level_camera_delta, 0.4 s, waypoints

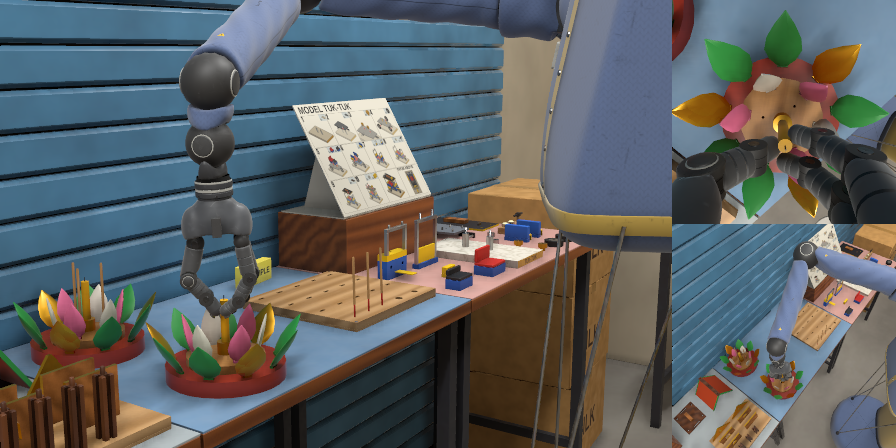R -186 395 1393, 4 100 3, 99 -5 12, 0, tips 0 -14 176, 15 13 178, -15 3 175. Base. Camera 503, 0 19 98, 100 1 0

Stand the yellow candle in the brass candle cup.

R500503499500500500508t500496500i500505500m500505500 B500500500
